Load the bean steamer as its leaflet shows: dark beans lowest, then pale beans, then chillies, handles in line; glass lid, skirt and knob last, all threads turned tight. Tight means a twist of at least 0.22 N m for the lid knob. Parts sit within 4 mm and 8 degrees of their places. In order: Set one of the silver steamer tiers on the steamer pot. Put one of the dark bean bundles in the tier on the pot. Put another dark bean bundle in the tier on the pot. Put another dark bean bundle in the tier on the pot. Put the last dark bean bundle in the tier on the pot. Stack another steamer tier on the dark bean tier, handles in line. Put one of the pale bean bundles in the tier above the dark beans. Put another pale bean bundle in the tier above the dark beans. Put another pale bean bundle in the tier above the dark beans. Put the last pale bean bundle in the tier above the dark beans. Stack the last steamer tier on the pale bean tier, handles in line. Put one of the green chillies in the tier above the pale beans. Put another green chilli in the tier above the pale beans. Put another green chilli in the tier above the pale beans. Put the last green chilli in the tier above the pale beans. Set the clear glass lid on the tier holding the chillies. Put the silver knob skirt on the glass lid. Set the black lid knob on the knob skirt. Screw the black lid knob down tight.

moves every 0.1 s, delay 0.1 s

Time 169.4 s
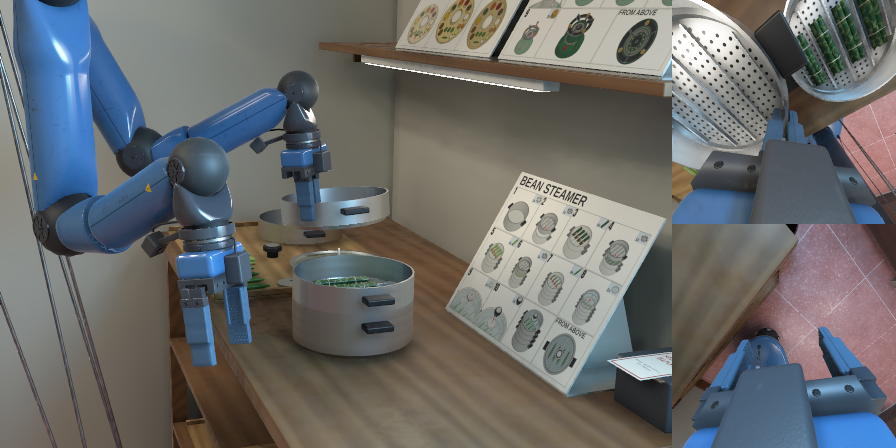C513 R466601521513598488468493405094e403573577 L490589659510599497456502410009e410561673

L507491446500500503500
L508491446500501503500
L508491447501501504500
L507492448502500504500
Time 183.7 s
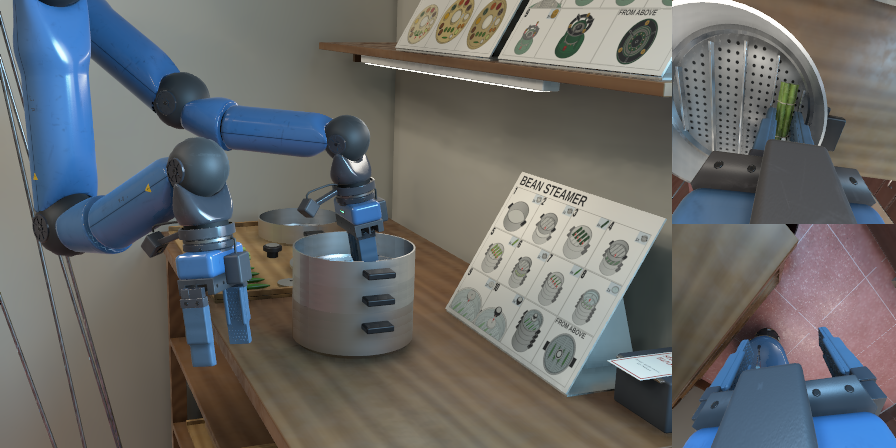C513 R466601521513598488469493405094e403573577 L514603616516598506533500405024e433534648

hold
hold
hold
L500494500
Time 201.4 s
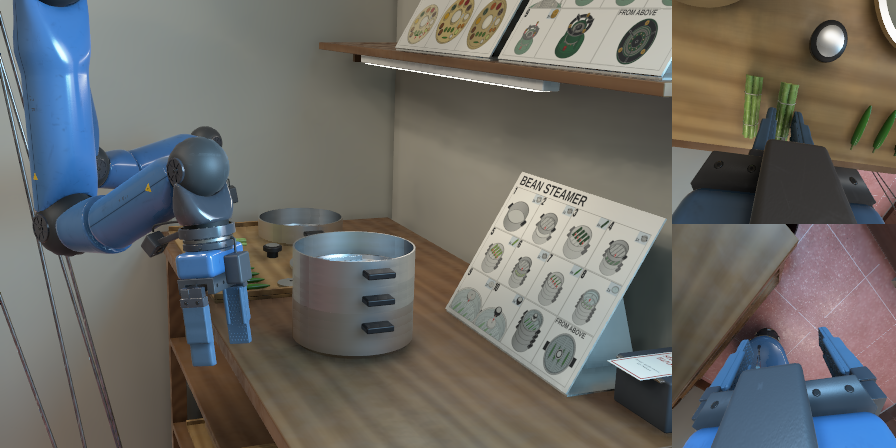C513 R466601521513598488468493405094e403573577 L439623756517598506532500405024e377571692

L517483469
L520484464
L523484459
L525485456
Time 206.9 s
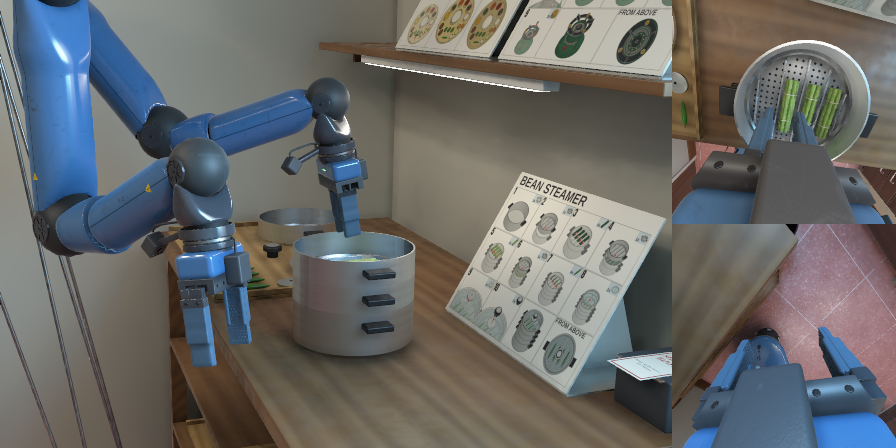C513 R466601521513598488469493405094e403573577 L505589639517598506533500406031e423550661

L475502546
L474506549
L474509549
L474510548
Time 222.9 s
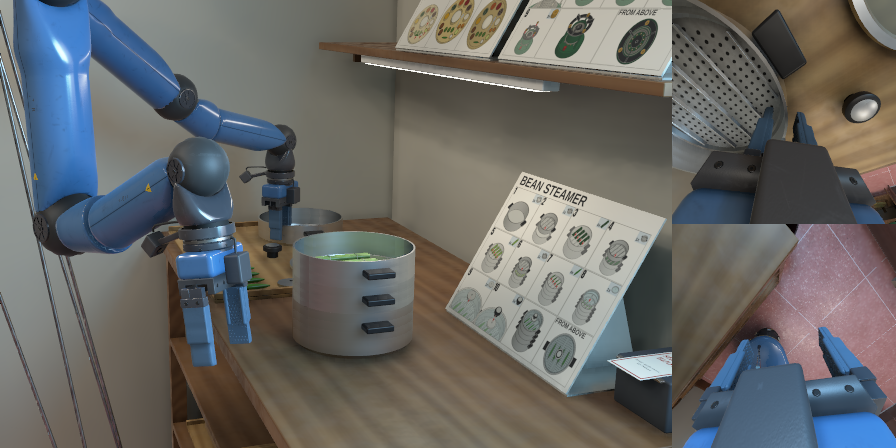C513 R466601521513598488469493405094e403573577 L467629783500600500456500410031e415540730

hold
L500500500500500500469
hold
hold
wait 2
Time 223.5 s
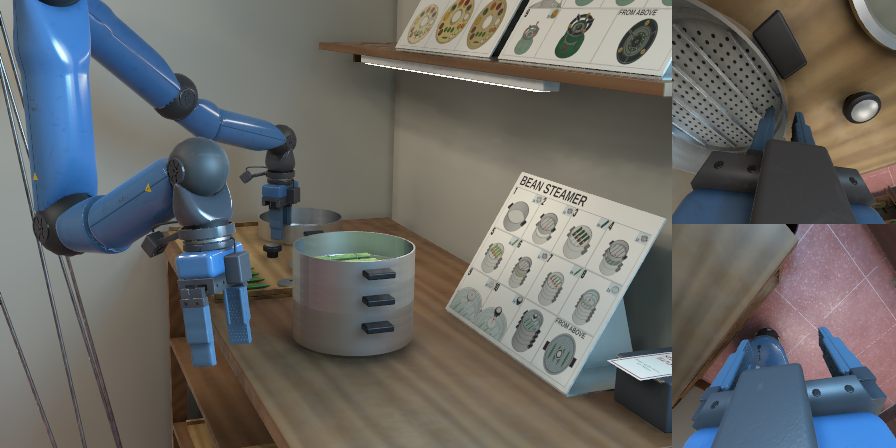C513 R466601521513598488469493405094e403573577 L467629784500600500456500410020e415540731

hold
L500499500
L500498500
hold
L500498500
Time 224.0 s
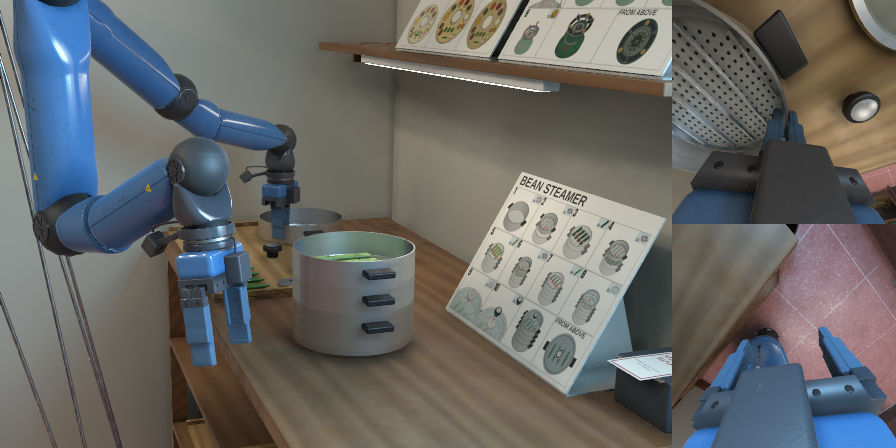C513 R466601521513598488469493405094e403573577 L467628784500600500456500410009e415540730

hold
hold
hold
R500497500 L500497500e500497500
R500492500e500492500 L500491500e500491500
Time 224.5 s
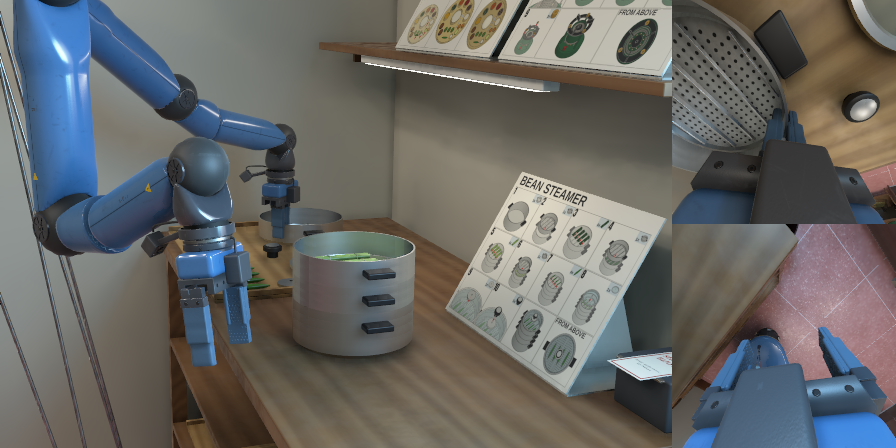C513 R466600521513598488468493405094e403572577 L467628783500600500456500410009e415540730

R500487499e500487500 L500486501e500487500
R499487499e499487500 L500486501e500487500
R499493500e499492501 L500491500e499494499
hold
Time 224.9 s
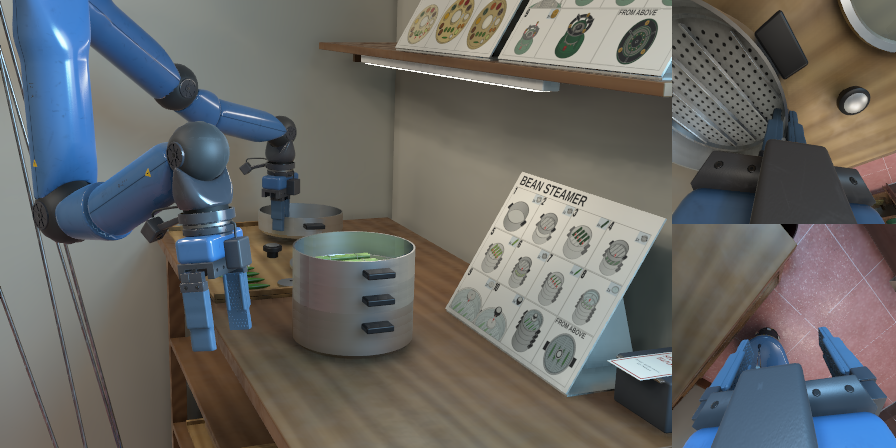C513 R466596521513598488468493405094e403567577 L467623784500600499456499410009e416534731

R500500500 L501499500
hold
hold
L501489496
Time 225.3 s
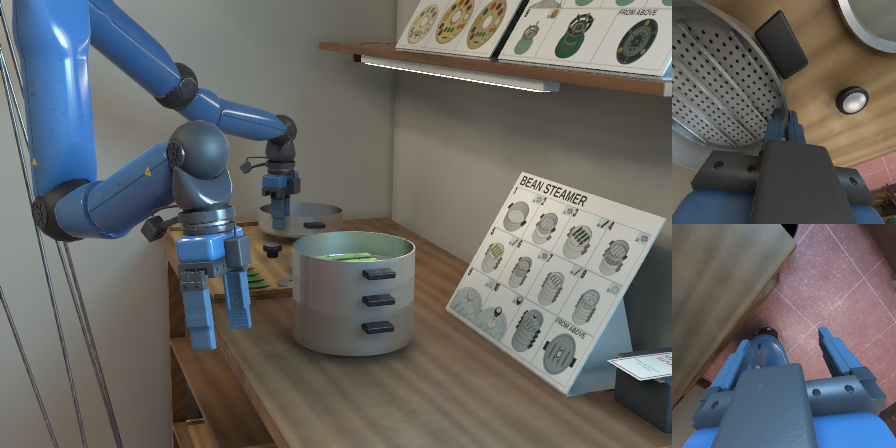C513 R466596521513598488469493405094e403567577 L467623784500600499456499410009e416535731

L502478490
L502469481501500499500
L503463473
L505462466
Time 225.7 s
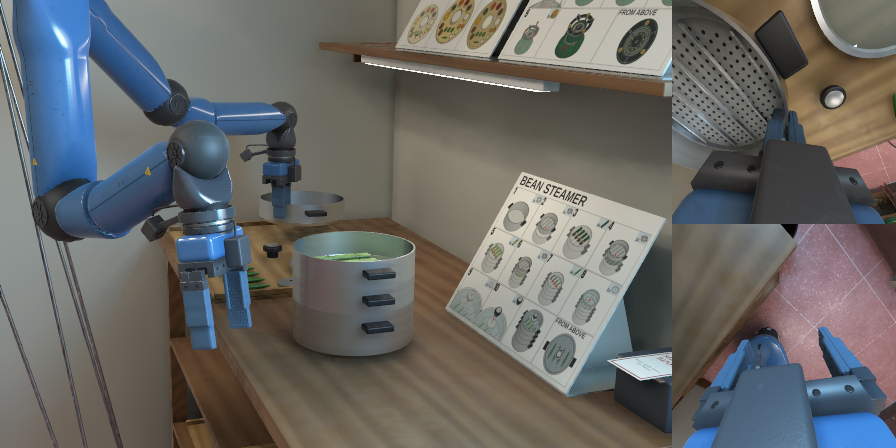C513 R466596521513598488468493405094e403567577 L468613778500600500456500410009e411543724

L506464462
L507469458
L508473455
L509478452501500499500
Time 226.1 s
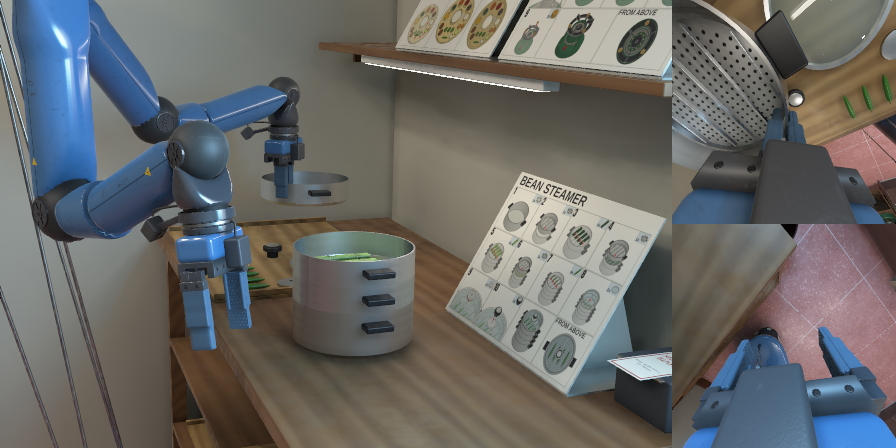C513 R466596521513598488468493405094e403567577 L471598760500600500456500410009e408550714

L509482451502500497500
L509486450502500495500
L510489449502500494500
L510491448502500495500
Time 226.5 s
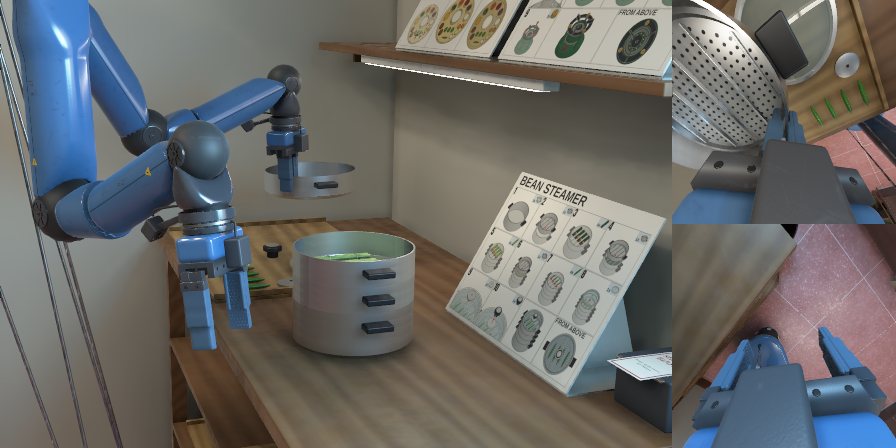C513 R466596521513598488468493405094e403567577 L476591736507600503456506410009e404557700

L510491448501501495500
L510492449500501495500
L510492449500500495500
L510491448499500496500
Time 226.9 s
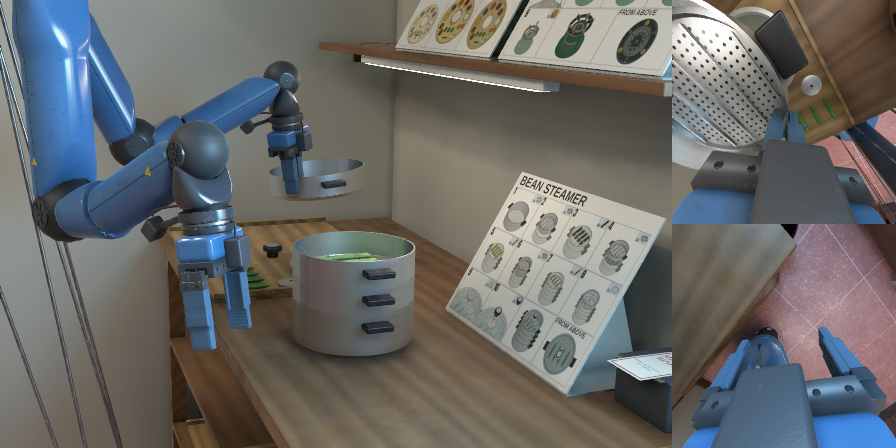C513 R466596521513598488468493405094e403567577 L480588716512599504456509411009e402559693

L510491448499501496500
L510492448498501497500
L509492448498500497500
L509491448498500498500
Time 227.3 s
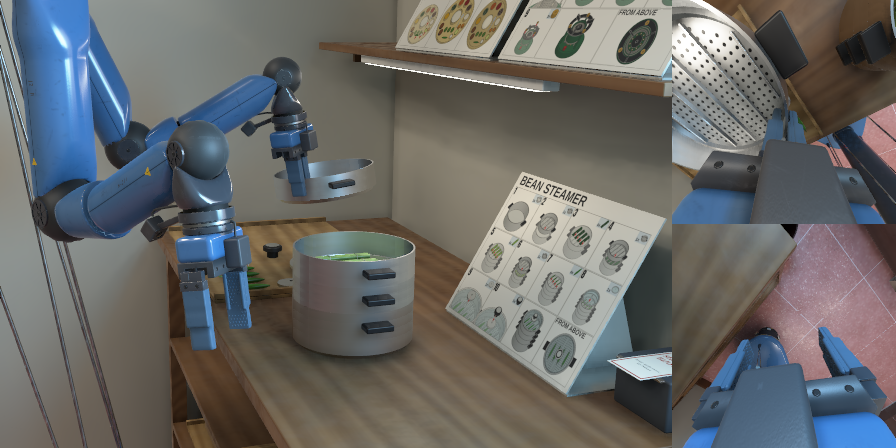C513 R466596521513598488468493405094e403567577 L485584690517598501457509410009e402560684

L509491448498501498500
L509491448498501499500
L508492448498500500500
L508491448498500500500
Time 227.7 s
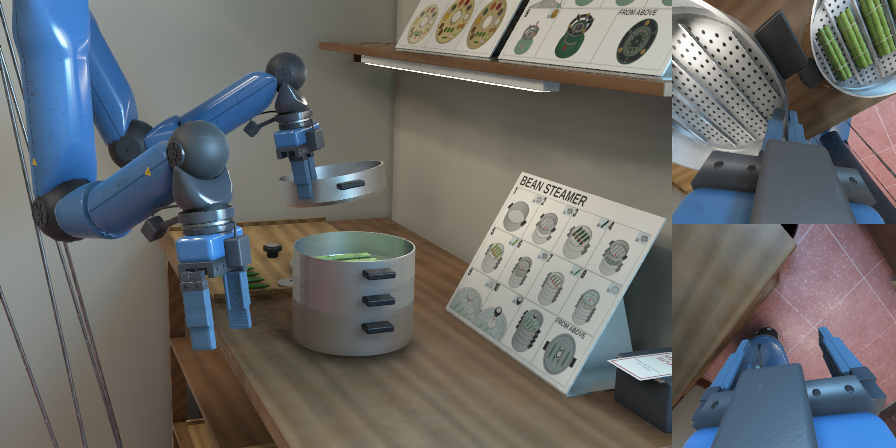C513 R466596521513598488468493405094e403567577 L489580667518598498456506410009e407558676

L508492449498501500500
L508491449498501500500
L508491448498500501500
L507491448499500502500
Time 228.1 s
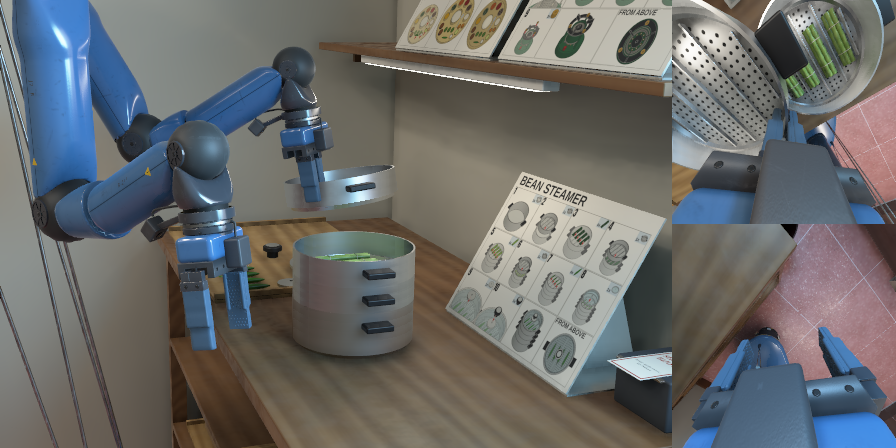C513 R466596521513598488468493405094e403567577 L492578647517598495456503410009e411555670

L507492449500500503500
L507492449501500504500
L507493451501501504500
L506495455502501505500
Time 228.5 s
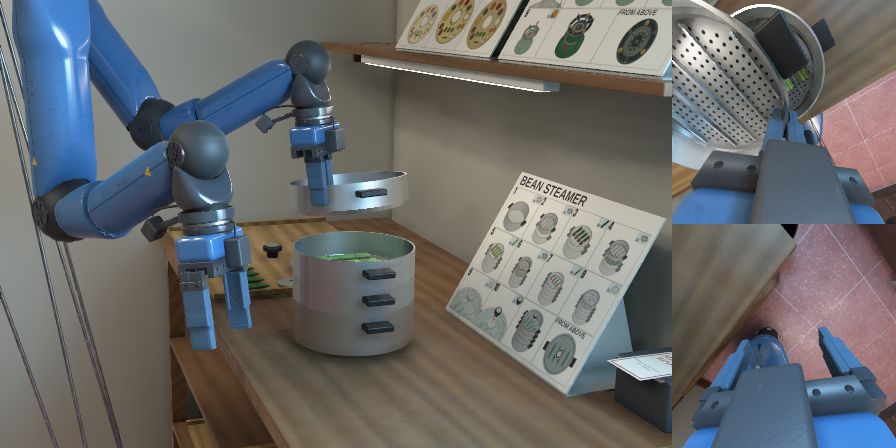C513 R466596521513598488468493405094e403567577 L496575624511599494456500410009e420547659

L504499460503500506500
L503504472503500506500
L501508484503500505500
L500505493
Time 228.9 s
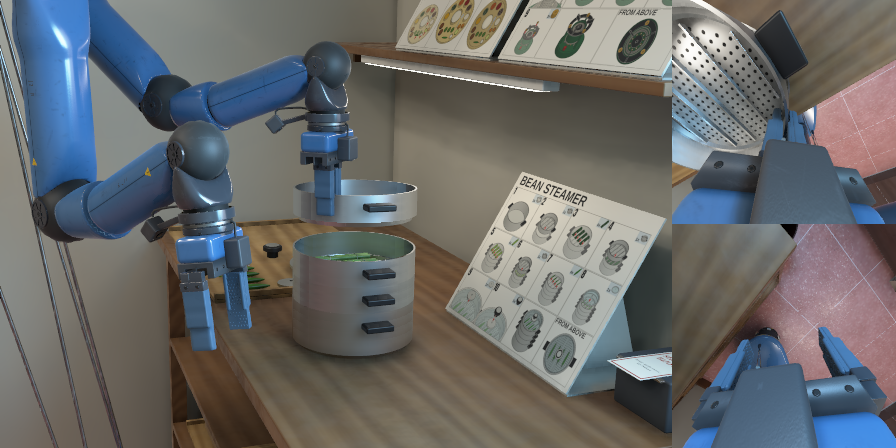C513 R466596521513598488468493405094e403567577 L498576609501600498456498410009e428535648

L500501499501500500500
hold
hold
hold
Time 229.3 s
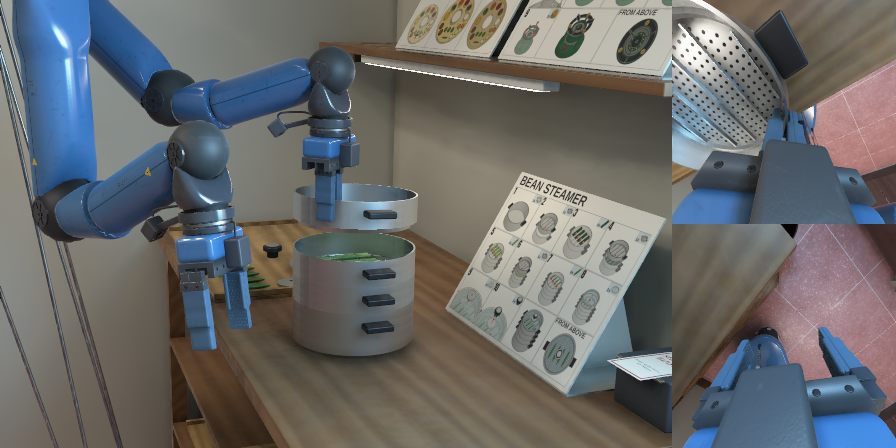C513 R466596521513598488469493405094e403567577 L497577608499600498456498410009e429533646

hold
hold
L500505500500499500500
L500512500499498500500
L500517501
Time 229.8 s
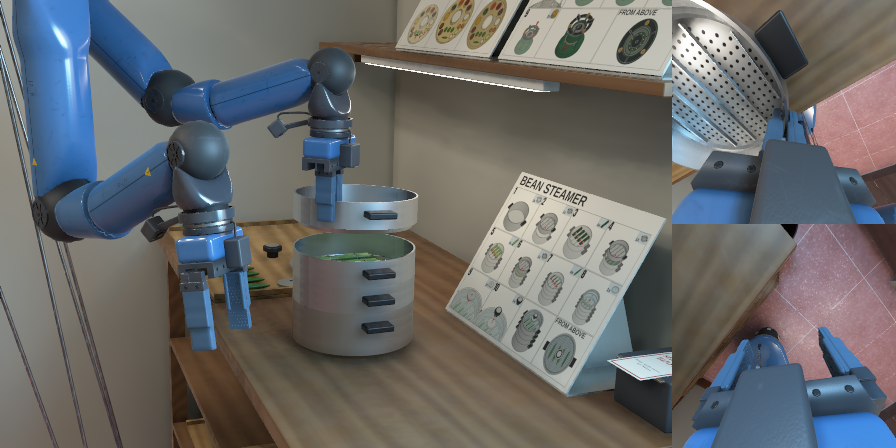C513 R466596521513598488469493405094e403567577 L498578607499600498456498410009e429533647

L500518501
L500515500
L500510500
L501506502
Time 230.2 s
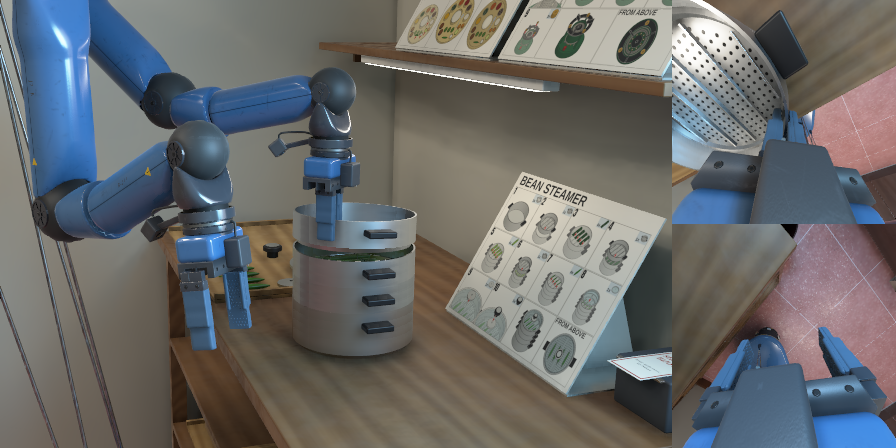C513 R466596521513598488469493405094e403567577 L498586608499600497457497410009e428535647

L501505504503500499500
L501505503504500498500
L500506501504500498500
L500506500504500498500
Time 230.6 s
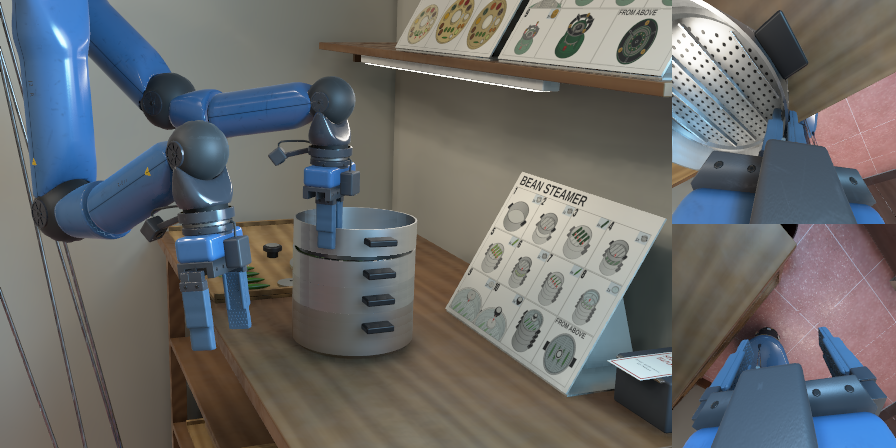C513 R466596521513598488468493405094e403567577 L498589608500600500457500410009e428535647

L500504499
L500501499501500499500
L499500499
hold
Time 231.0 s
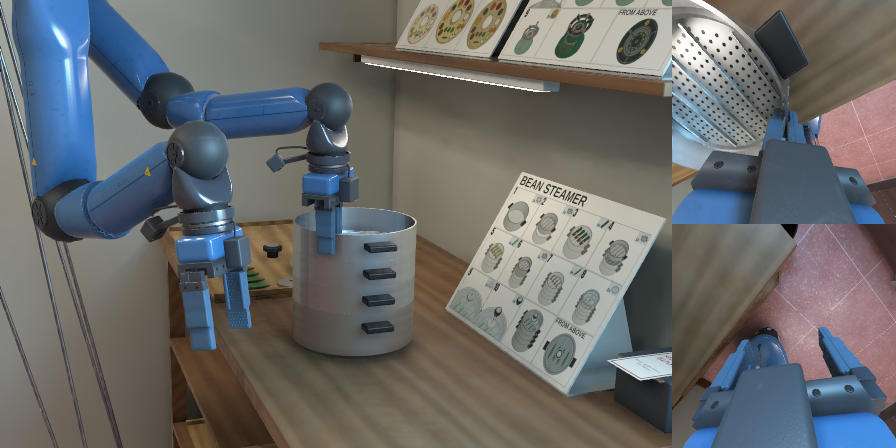C513 R466596521513598488469493405094e403567577 L498591608502600503458503410009e428534646

hold
hold
L500501500500500500517
hold
hold
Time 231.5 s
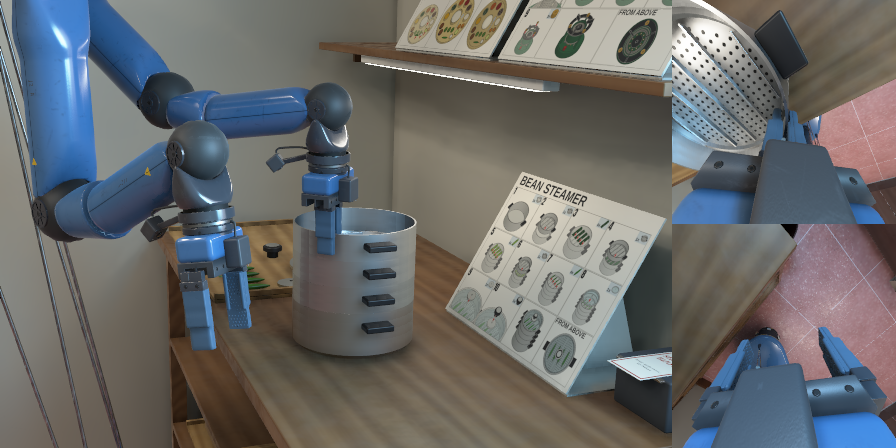C513 R466596521513598488469493405094e403567577 L498591608501600503457503410009e428534646

hold
hold
hold
L499494500
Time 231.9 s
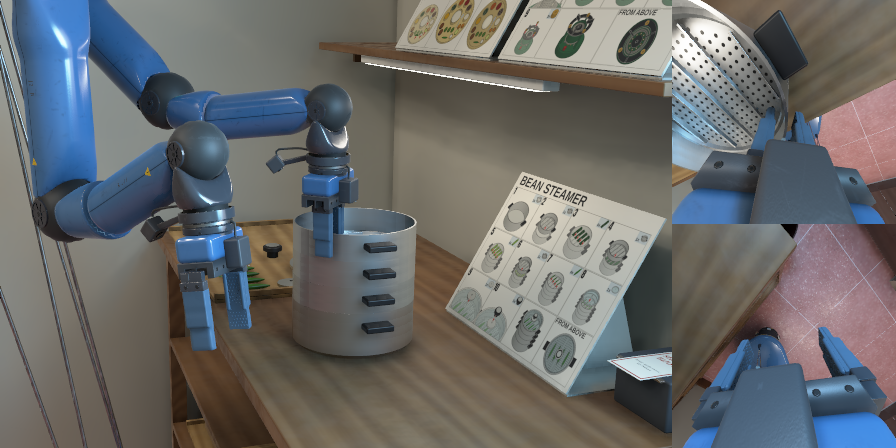C513 R466596521513598488468493405094e403567577 L498591608502600503457503410026e428534646

L499484500
L499475502499500499500
L499471504498500497500
L496474511498499495500
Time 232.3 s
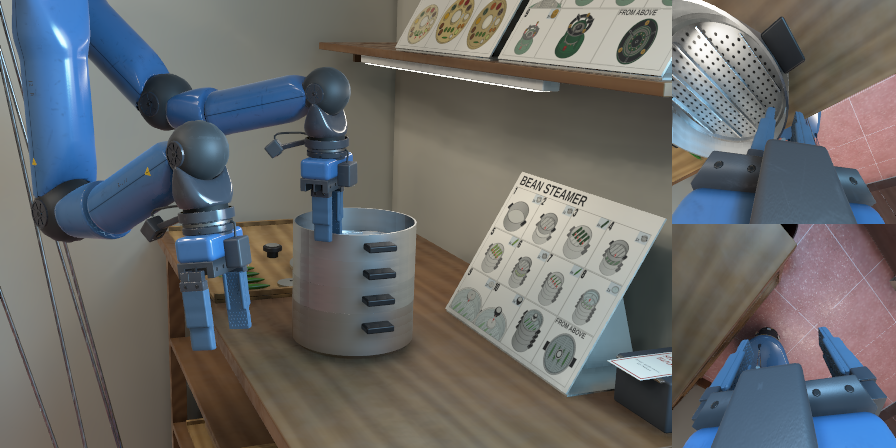C513 R466596521513598488469493405094e403567577 L498583608503600502457503410026e427535646

L492481520497496495500
L488489530496492494500
L485494539496489493500
L482498544496487493500
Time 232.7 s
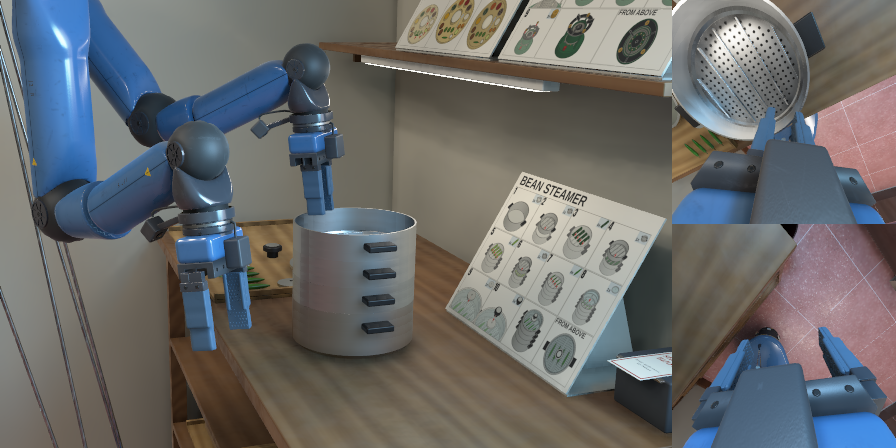C513 R466596521513598488469493405094e403567577 L494576618512599498465502406026e421544652

L480501547497487494500
L480506547498487496500
L480511547498488497500
L480516546499489499500
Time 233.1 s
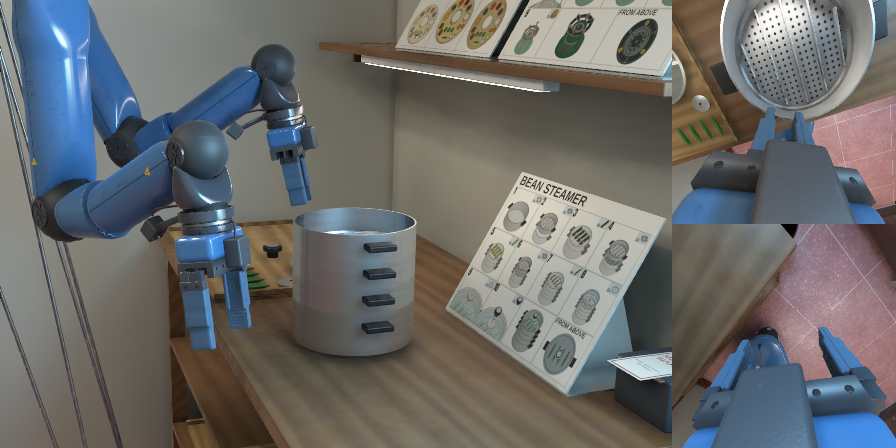C513 R466596521513598488469493405094e403567577 L485577638521598496484499401026e408556664

L481520544500489500500
L481524543501489501500
L481526542501489503500
L481529540501489505500
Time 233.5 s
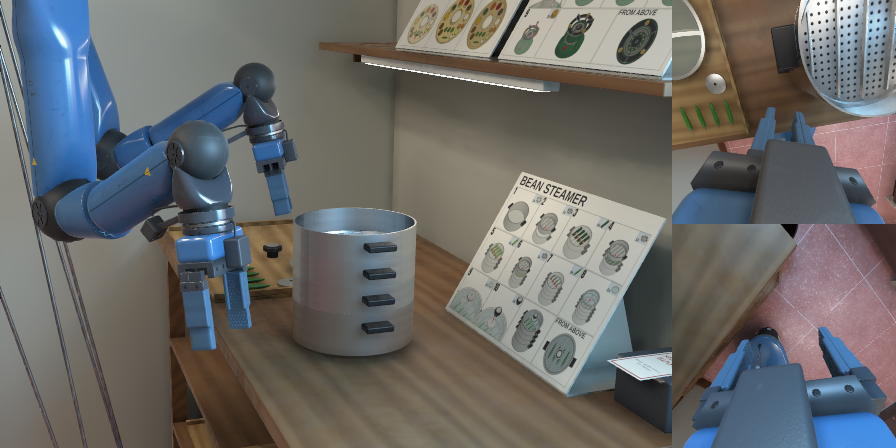C513 R466596521513598488469493405094e403567577 L476586658521598499501499400026e394563674

L482532538501490505500
L483533537501491504500
L483533537501491502500
L483534536501489500500
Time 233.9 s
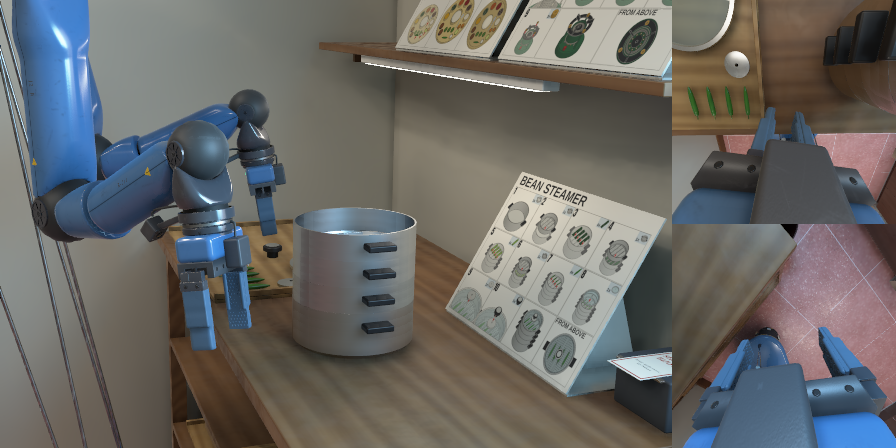C513 R466596521513598488469493405094e403567577 L467602677515599503517500402026e382566680

L485534534500487498500
L486533532500489498500
L488532528501494498500
L491528521501497499500
